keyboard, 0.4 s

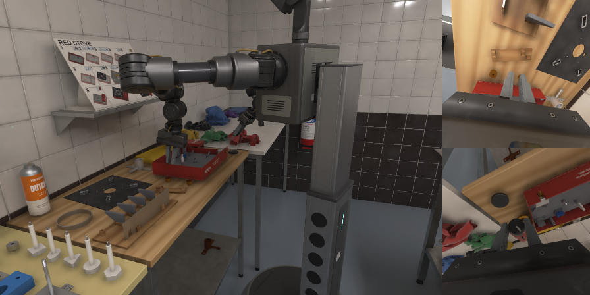R 77 377 1469, -54 82 19, -47 -11 -87, 32. L -214 382 1064, -17 98 6, -94 -18 29, 13. Camera 513, -1 30 95, 100 2 0

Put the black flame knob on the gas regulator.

R> a1 f7 s6 k15 e20 j5 x32
